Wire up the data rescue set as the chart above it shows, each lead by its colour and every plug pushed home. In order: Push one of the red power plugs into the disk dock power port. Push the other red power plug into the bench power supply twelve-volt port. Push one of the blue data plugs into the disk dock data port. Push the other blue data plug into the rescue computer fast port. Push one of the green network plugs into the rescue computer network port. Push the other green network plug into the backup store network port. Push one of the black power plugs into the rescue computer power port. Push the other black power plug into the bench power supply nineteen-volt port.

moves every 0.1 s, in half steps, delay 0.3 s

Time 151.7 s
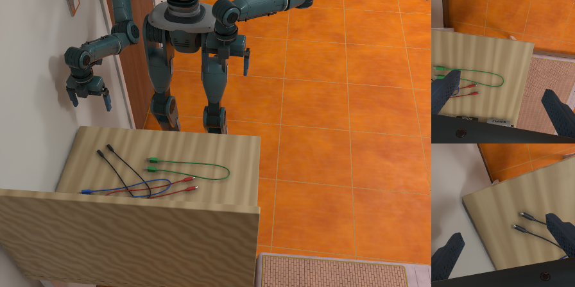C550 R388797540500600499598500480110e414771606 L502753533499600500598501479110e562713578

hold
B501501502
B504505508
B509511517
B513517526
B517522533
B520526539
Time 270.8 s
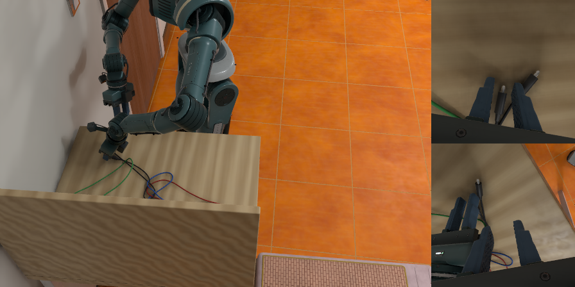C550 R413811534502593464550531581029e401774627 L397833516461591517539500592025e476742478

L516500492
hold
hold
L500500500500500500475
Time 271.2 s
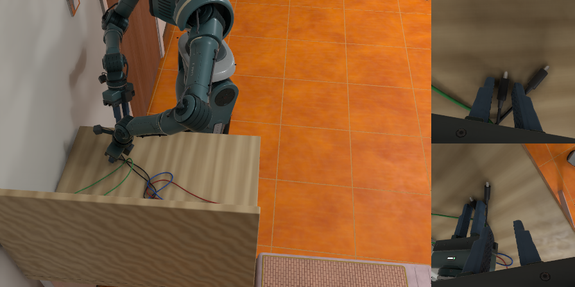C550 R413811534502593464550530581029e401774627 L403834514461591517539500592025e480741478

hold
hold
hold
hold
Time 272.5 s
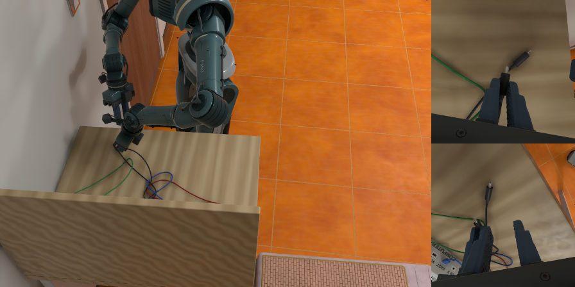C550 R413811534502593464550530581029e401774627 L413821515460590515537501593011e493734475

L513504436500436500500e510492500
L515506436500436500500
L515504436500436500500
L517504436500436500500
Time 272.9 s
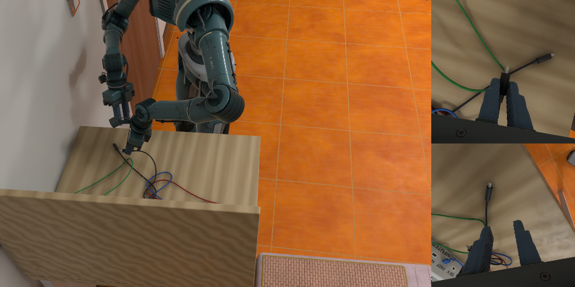C550 R413811534502593464550530581029e401774627 L419816505458591499497500600011e502731476

L517504436498436500500
L519506438498436500500
L519504440500436500500
L521504438500436500500
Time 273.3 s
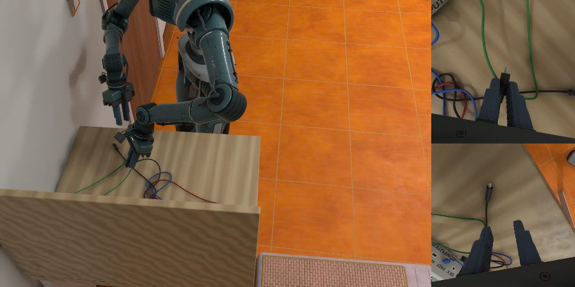C550 R413811534502593464550530581029e401774627 L422817491463591480451500587011e503730476

L519504440500436500500
L519506442500438500500
L517514438498444500500
L515524438498452500500
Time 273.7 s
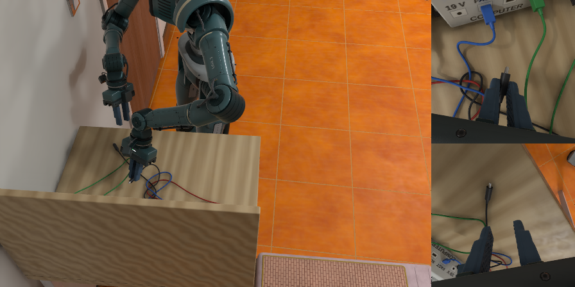C550 R413811534502593464550530581029e401774627 L427818477477591465416500554011e502731476

L507530448500472500500e482508500
L501528460500490500500e482506500
L498516480500498500500
L500506494
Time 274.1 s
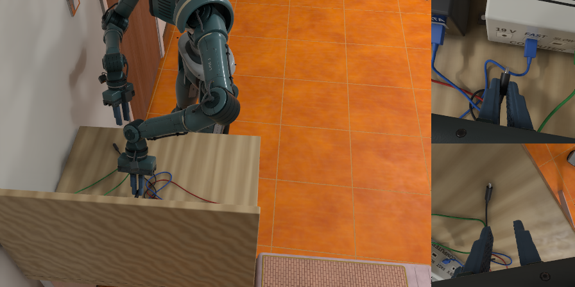C550 R413811534502593464550530581029e401774627 L430822464494591458401500515011e498733476

hold
hold
L498500486
L498500474
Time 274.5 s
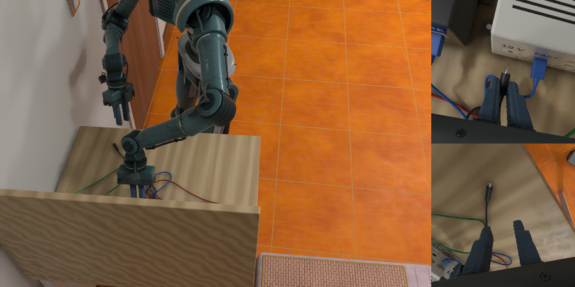C550 R413811534502593464550530581029e401774627 L431826459496591458400500510011e496734476

L496500476
L498498482
L498498486
L498500486
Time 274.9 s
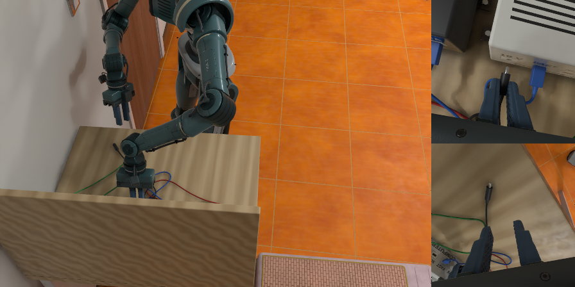C550 R413811534502593464550530581029e401774627 L430826455496591458400500510011e496734476

hold
hold
hold
L498498490
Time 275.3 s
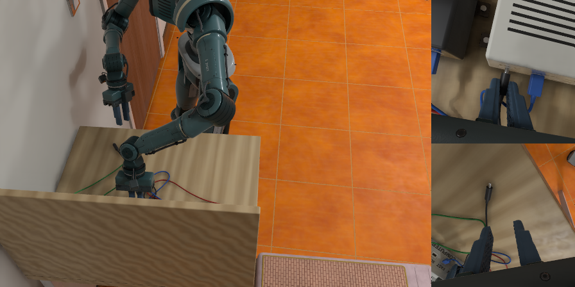C550 R413811534502593464550531581029e401774627 L430826453496591459401500510011e496734476

L498500486
L498500482
L498500480
hold
hold
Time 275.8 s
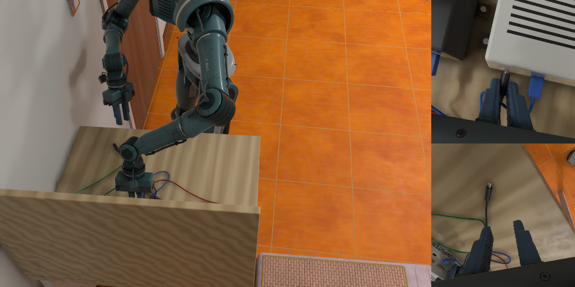C550 R413811534502593464550531581029e401774627 L430826452496591459401500510011e496734476

L498500490
L500500496
hold
L500500496
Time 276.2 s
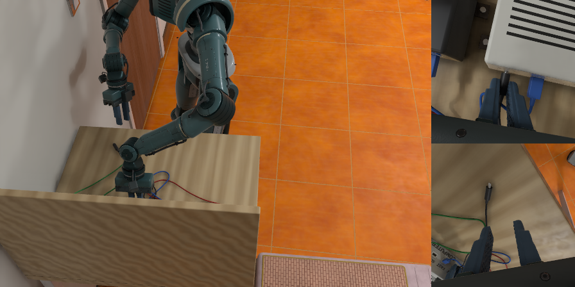C550 R413811534502593464550531581029e401774627 L430826452496591460401500510011e496734476

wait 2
L500498496
L500496496
L500496494
L498496488
L498496484
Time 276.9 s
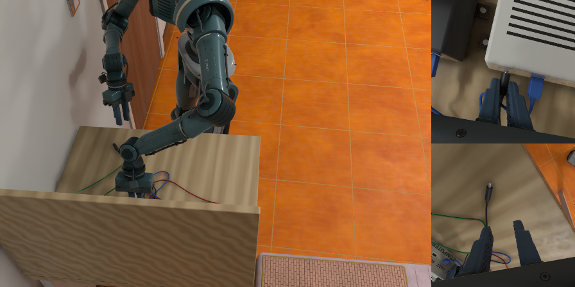C550 R413811534502593464550530581029e401774627 L430826452496591459401500510011e496734476

L498496480
hold
hold
L498496488
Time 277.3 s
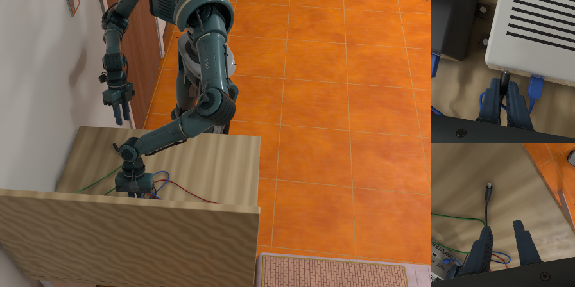C550 R413811534502593464550531581029e401774627 L430826452496592460401500510011e496734476

L500496496
L500496500
L500496504
hold
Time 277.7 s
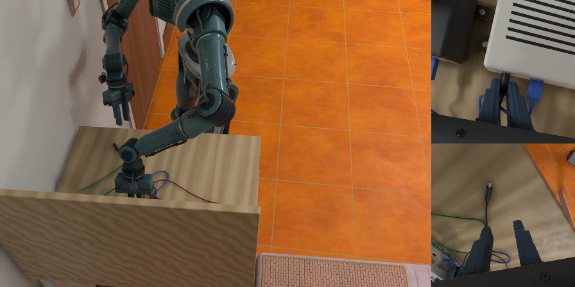C550 R413811534502593464550530581029e401774627 L430826451496591459401500510011e496734476

hold
L500496504498500500512
hold
L502498502500500500500
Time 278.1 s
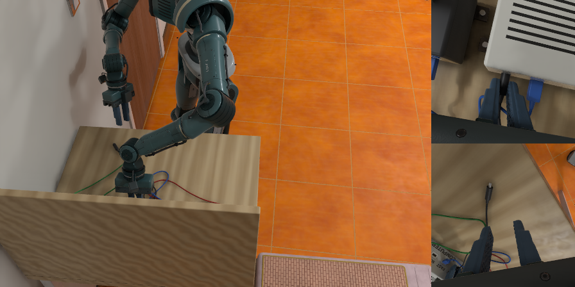C550 R413811534502593464550530581029e401774627 L430826451496591458401500510011e496734476

L502500500
hold
hold
hold
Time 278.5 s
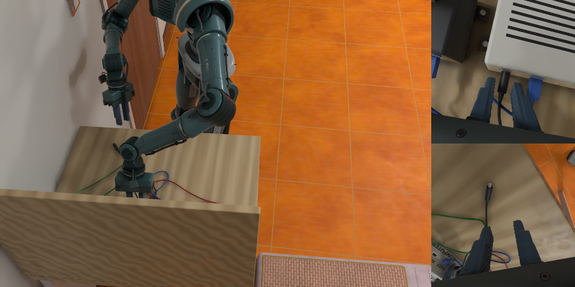C550 R413811534502593464550530581029e401774627 L430825452496591458401500510023e496734476

L500482508
L502464518
L504444526
L503434530
L503432530
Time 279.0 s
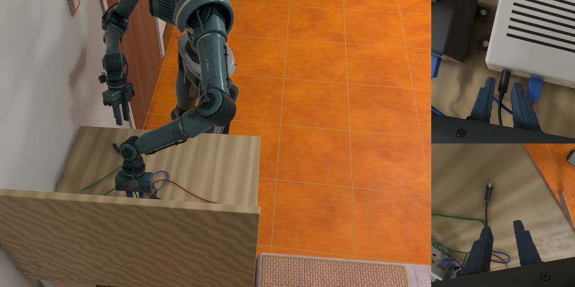C550 R413811534502593464550530581029e401774627 L430824453496591458401500510023e497734476

L504440528
L502454522
L500466516
L502484508
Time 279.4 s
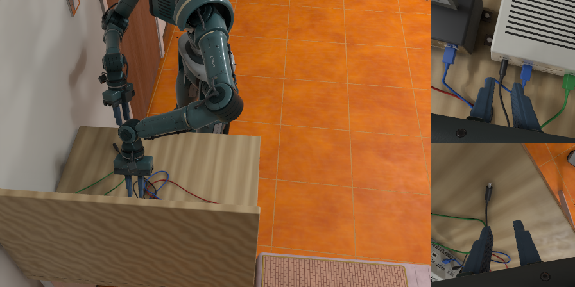C550 R413811534502593464550530581029e401774627 L431809459496591458401500510023e503728476

hold
L500500500
hold
B499500501
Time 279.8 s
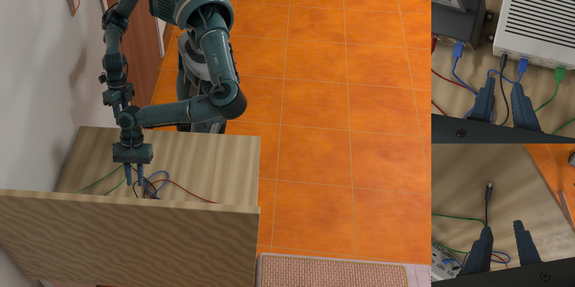C550 R413811534502593464550530581029e401774627 L431803462496591458401500510023e504727476

B491502511
B477504528
B463505545
B453506555
B452506556
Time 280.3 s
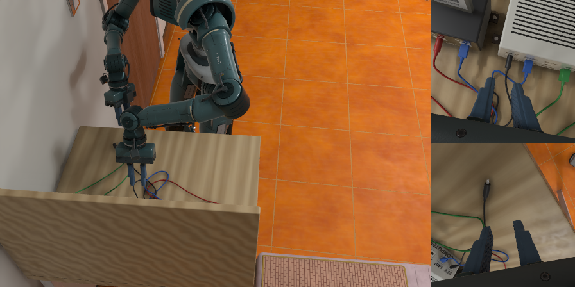C550 R416811533503593464548530582029e402774626 L436803462497591458400501508023e507727476

B459505549
B471504536
B487502516
hold
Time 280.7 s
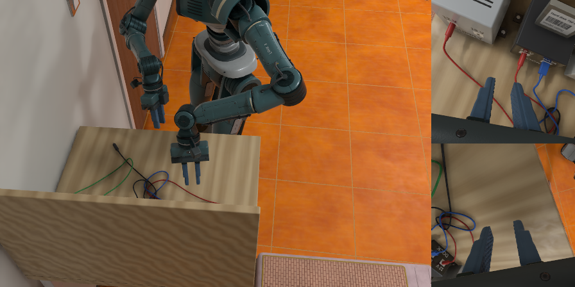C550 R449811529508593465534531589029e418774619 L480803462503591458400500492023e544727487

L494502498
hold
hold
hold
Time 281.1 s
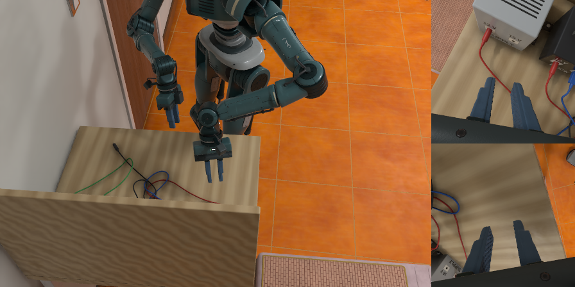C550 R458811529510593465530530590029e425774617 L492803464505591458401500487023e560727494

hold
hold
hold
L482502510500516500515
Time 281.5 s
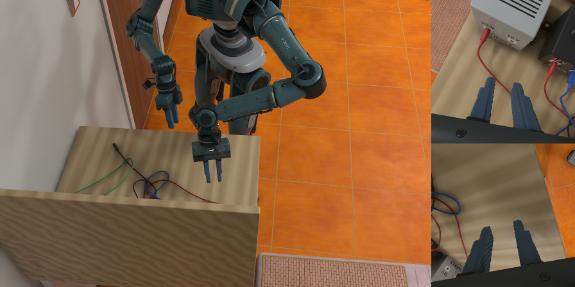C550 R457811529510593465530530590029e425774617 L491803464505591458401500487023e559727493

L460506521500534500500
L443508531500548500500
L433510537500558500500
L429510541500562500500
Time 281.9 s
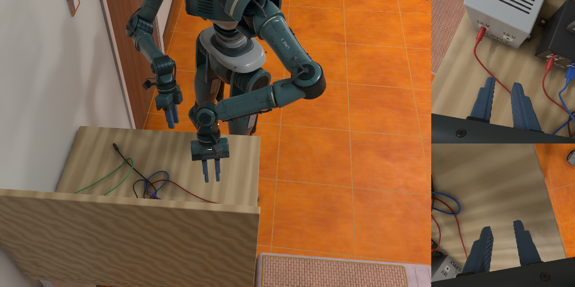C550 R458811529510593465530530590029e425774617 L489803465502591458400500495023e559727493

L427510543500562500500
L427510543502562500500
L429510541502564500500
L429510543500564500500
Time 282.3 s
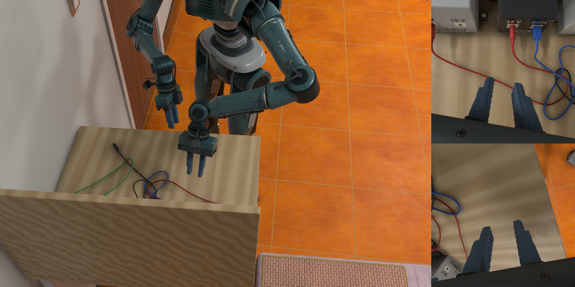C550 R458811529510593465530530590029e425774617 L474805473484591461407500538030e555730492

L431510543500562500500e462508491
L431510545500562500500
L431510543500562500500
L433510545502562500500
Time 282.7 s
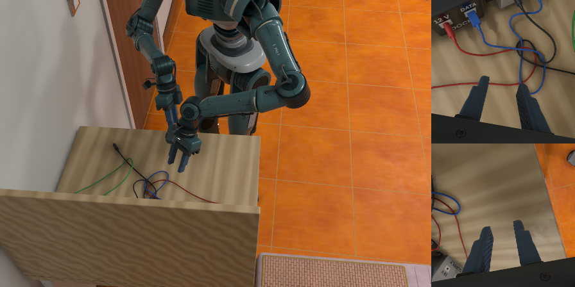C550 R458811529510593465530530590029e425774617 L459807483468591472435501576038e549733490

L433510547502564500500
L435510545500562500500
L433510545500564500500
L435510547500564500500
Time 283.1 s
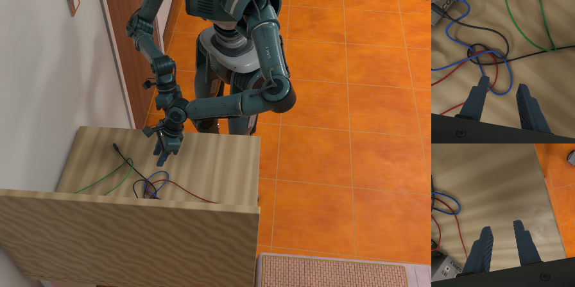C550 R458811529510593465530530590029e425774617 L444809492459591490477500597038e539735489

L437508545500562500500e428510507
L437508545500564500500e424510511
L437510545500564500500e424512517
L439510545502562500500
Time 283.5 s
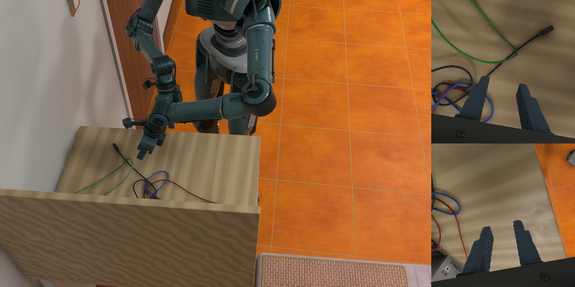C550 R458811529510593465530530590029e425774617 L429812502460591510524500597038e526738489

L439510543502562502500
L443522543500558500500
L447534543498550500500
L461540535500532502500
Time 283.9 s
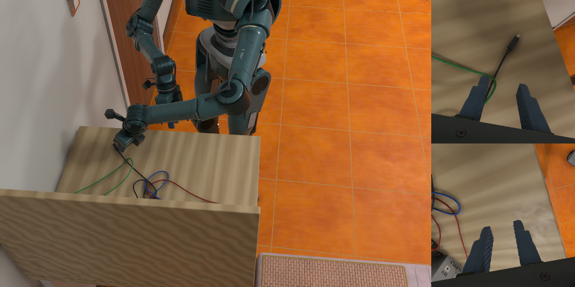C550 R458811529510593465530530590029e425774617 L415813512469591528566499575038e508741492

L480540524
L494524510498502500500
hold
hold
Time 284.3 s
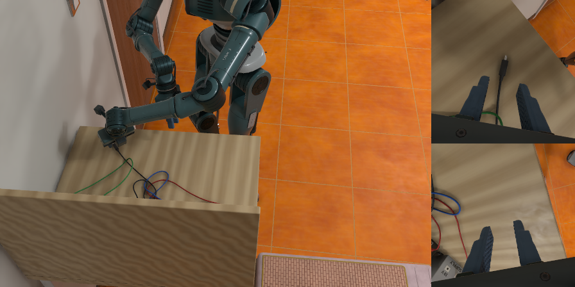C550 R457811529510593465530530590029e425774617 L406821521478590537585500552038e491747502

hold
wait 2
L496518508500500500487
L492538514
L490544518
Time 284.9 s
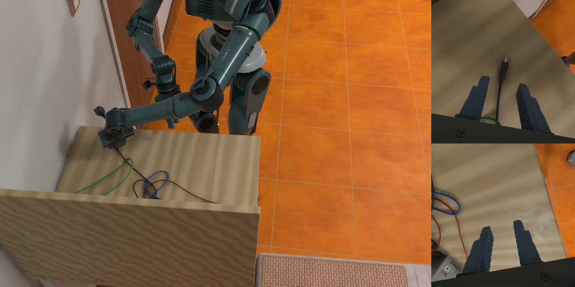C550 R458811529510593465530530590029e425774617 L405823521478591536586500552038e489749503

L490538516
L494532514
L496524510
L498512504
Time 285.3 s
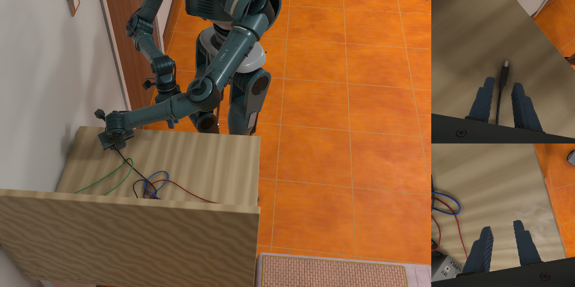C550 R457811529510593465530530590029e425774617 L404829524479591536586500552025e486752507

hold
L498502502500500500475
hold
L500502502
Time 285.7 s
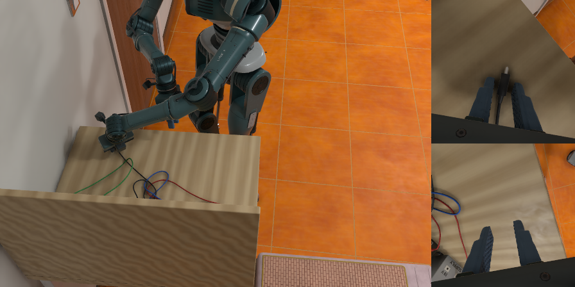C550 R458811529510593465530530590029e425774617 L403834526478591536586500552025e484754510

hold
hold
hold
hold
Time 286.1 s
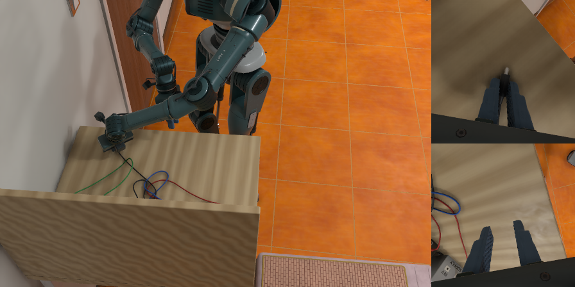C550 R458811529510593465530530590029e425774617 L402834526478591536586500552011e484754510

hold
L524488498
L550472495
L568454489
L582446489
L588444490502498500500
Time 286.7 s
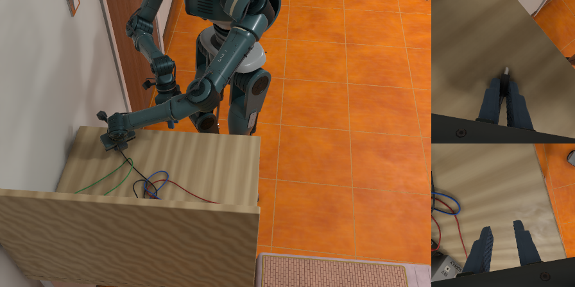C550 R457811529510593465530530590029e425774617 L406832526478591535586500552011e486754508

L588446486502492500500
L581462471502474498500
L571478455500456498500
L559492447500446500500
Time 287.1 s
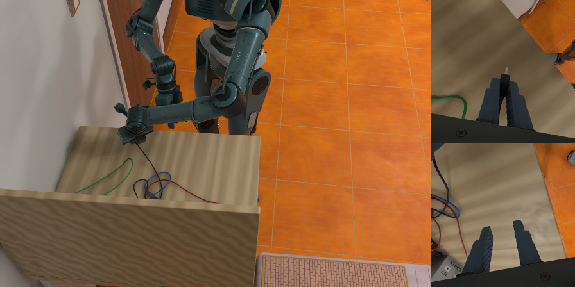C550 R458811529510593465530530590029e425774617 L423821523477591535585501553011e504747495

L553500445500440500500
L551502445500438500500
L549502443500438500500
L551502443500440500500
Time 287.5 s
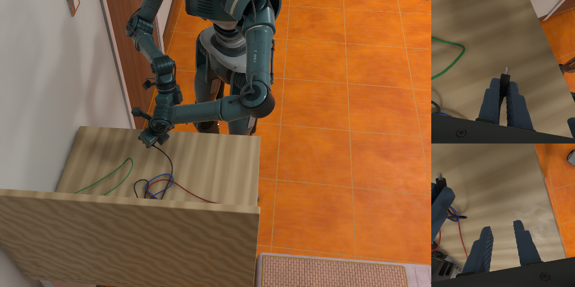C550 R458811529510593465530530590029e425774617 L438817514467591526562500578011e525741489

L551502443500440500500
L553502443498438500500
L553502443498438500500
L553502443500438500500
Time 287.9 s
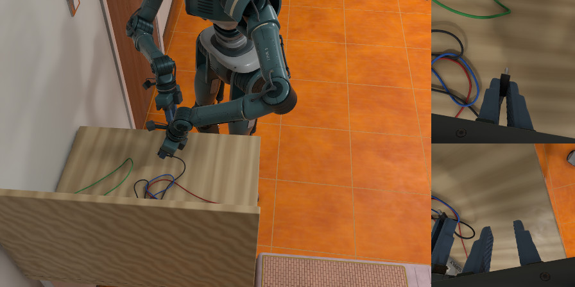C550 R458811529510593465530530590029e425774617 L449818501459591509521500598011e540738489

L555502441500436500500
L555502443500438500500
L557502445500438500500
L557502443498438500500
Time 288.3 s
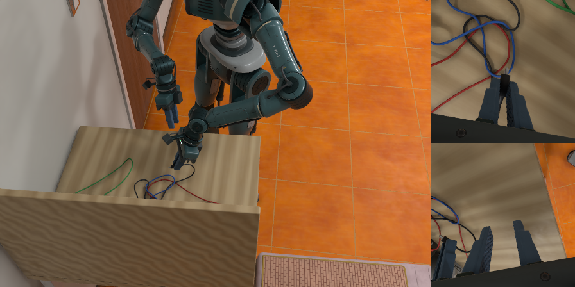C550 R458811529510593465530530590029e425774617 L463818487460591487468500595011e553734492

L557502445498438500500
L557500445500438500500
L561502445500438500500
L559502447500440500500
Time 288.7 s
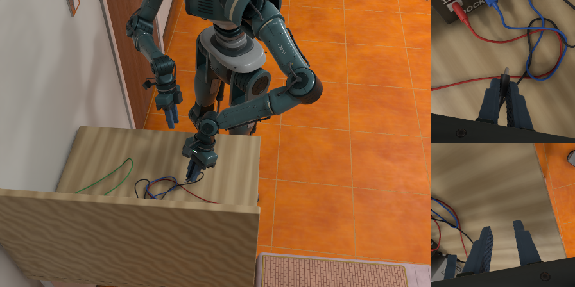C550 R458811529510593465530530590029e425774617 L474819477469591472434500575011e557733493

L559504445498440500500e504492500
L551512443498446500500e496498498
L541520443500456500500e488506496
L523530452500474500500
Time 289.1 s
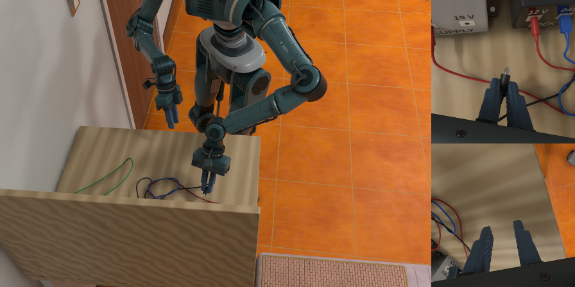C550 R458811529510593465530530590029e425774617 L487819465484591461407500537011e560731494

L505528464500490500500
L500518482
L500504494
hold
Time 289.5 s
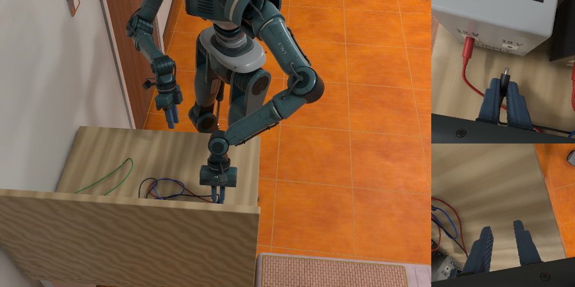C550 R458811529510593465530530590029e425774617 L494824453495591458401500511011e558732493

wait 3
L498500498
L498502486
L496502474
L496500474
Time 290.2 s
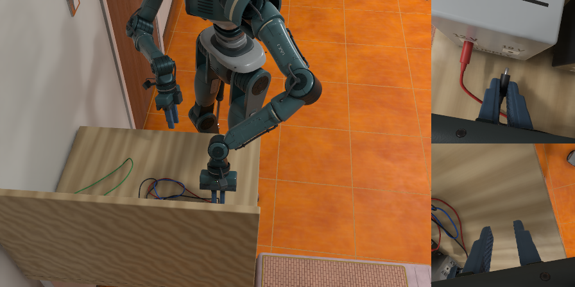C550 R458811529510593465530530590029e425774617 L494826452496591458401500510011e557733493

L498500480
L498500486
L498500488
hold
